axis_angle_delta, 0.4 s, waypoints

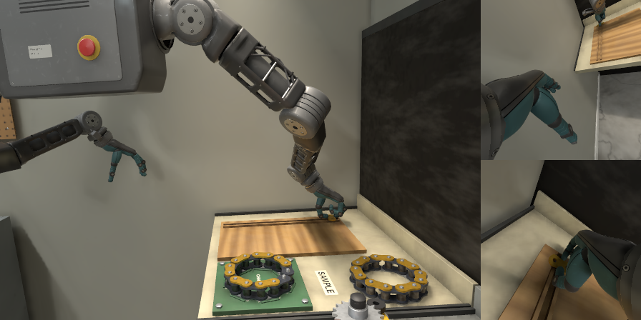R 427 -586 19, 0 -1 -100, 15 -99 1, 8, tips 18 31 106, 18 64 107, 6 44 69, -10 41 61. L 352 121 209, -1 -1 -100, -71 71 0, 96, tips 15 12 123, 21 -106 124, 4 -106 125, -13 -107 122. Base. Camera -713 -439 456, 97 14 -18, 14 -99 -5

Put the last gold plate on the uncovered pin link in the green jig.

right position: -1.0 0.4 5.2; rotation: -0.34 0.61 0.71 0.7; gripper: 0.0; thumb: 0.0 0.8 -0.3; index: 0.1 -0.8 -0.3; middle: 0.0 0.0 -0.3; ring: 0.0 0.1 -0.4
left position: 0.0 0.0 0.0; rotation: -0.01 -0.41 0.91 0.3; thumb: 0.0 0.0 0.0; index: 0.0 0.0 0.0; middle: 0.0 0.0 0.0; ring: 0.0 0.0 0.0
base: 0.0 0.0 0.0
